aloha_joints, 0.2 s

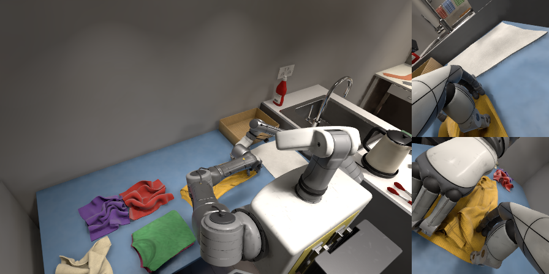R joints 38 49 -40 77 98 -73 -76, 621 -315 19, 0 3 -100, -4 100 3, 41, tips 14 22 134, 25 79 135, 7 79 135, -11 80 131. L joints 62 -6 -80 67 62 -42 -4, 504 -318 18, 0 -3 -100, -4 100 -3, 41, tips 14 -22 134, 25 -79 135, 7 -80 135, -11 -80 131. Torso joints 796. Base. Camera -120 446 1081, 63 -42 -66, -52 -85 5
[1.081, -0.098, -1.399, 1.165, 1.080, -0.725, -0.073, 0.40, 0.014, -0.022, 0.134, 0.025, -0.079, 0.135, 0.007, -0.080, 0.135, -0.011, -0.080, 0.131, 0.660, 0.851, -0.695, 1.340, 1.718, -1.272, -1.320, 0.39, 0.014, 0.022, 0.134, 0.025, 0.079, 0.135, 0.007, 0.079, 0.135, -0.011, 0.080, 0.131, 0.796, 0.000, 0.000, 0.000]

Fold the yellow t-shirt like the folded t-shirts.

[1.076, -0.097, -1.401, 1.163, 1.080, -0.721, -0.077, 0.27, 0.015, -0.035, 0.132, 0.024, -0.072, 0.134, 0.007, -0.076, 0.134, -0.011, -0.074, 0.131, 0.661, 0.845, -0.697, 1.336, 1.715, -1.270, -1.319, 0.27, 0.015, 0.034, 0.132, 0.024, 0.073, 0.134, 0.007, 0.076, 0.135, -0.011, 0.074, 0.131, 0.795, 0.000, 0.000, 0.000]
